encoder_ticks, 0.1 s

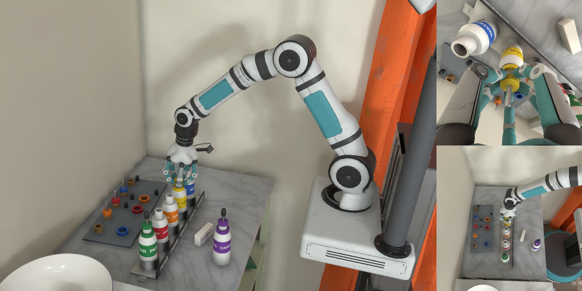R joints 9 29 104 3 40 -85, 616 -75 160, 13 1 -99, 27 96 5, 28, tips 0 -22 146, 22 -7 146, 12 19 146, -13 17 146, -20 -6 146. Torso joints 756. Base. Camera 139 1166 995, 23 -85 -46, -96 -28 4
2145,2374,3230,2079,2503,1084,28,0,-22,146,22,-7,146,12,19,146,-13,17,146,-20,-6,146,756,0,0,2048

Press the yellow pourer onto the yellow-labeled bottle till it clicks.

2145,2374,3231,2078,2503,1085,28,0,-22,146,23,-6,146,12,19,146,-13,18,146,-19,-6,146,756,0,0,2048
